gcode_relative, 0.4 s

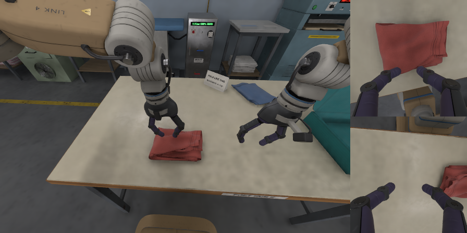R 358 -219 116, 0 14 -99, 0 99 14, 50, tips 0 -33 146, 0 33 147. L 380 45 101, -1 -14 -99, -11 -98 14, 28, tips 0 23 146, 0 -22 147. Base. Camera 114 6 455, 70 4 -71, 6 -100 0

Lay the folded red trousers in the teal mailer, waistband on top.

T1 G91 G1 X0.9 Y-1.9 Z-0.9 A0.0 B0.0 C0.0 S49.2
T2 G91 G1 X0.7 Y-1.9 Z-0.2 A-0.1 B0.0 C0.0 S28.4
M100 (base) -5.1 18.5 0.0
